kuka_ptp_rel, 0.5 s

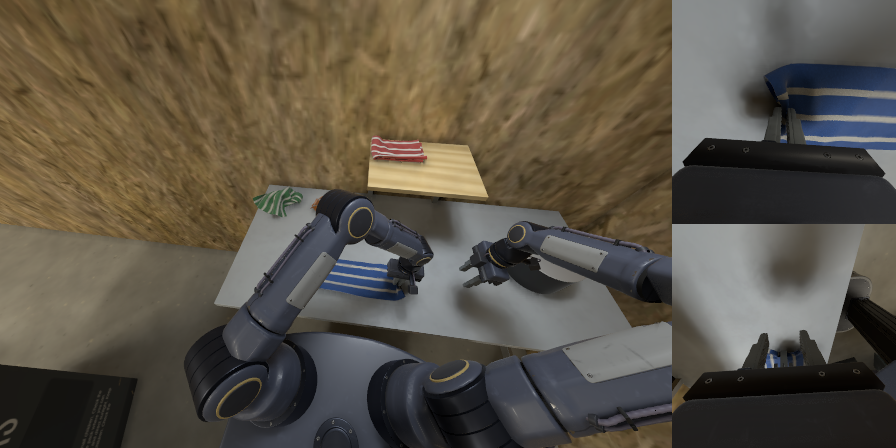R joints 55 32 37 106 -33 51 -92, 400 -349 141, -1 23 -97, -100 0 1, 44. L joints -37 81 9 73 -36 48 67, 412 -166 14, 0 5 -100, 3 100 5, 7. Torso joints 584. Base. Head 8 52. Camera 47 8 791, 61 9 -79, 14 -99 0

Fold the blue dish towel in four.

R: PTP_REL {A1 0.03, A2 -0.05, A3 0.01, A4 0.08, A5 0.00, A6 -0.06, A7 0.01}
L: PTP_REL {A1 0.66, A2 -3.63, A3 0.27, A4 3.44, A5 0.25, A6 -0.66, A7 -0.28}
L: GRIP(4.5)
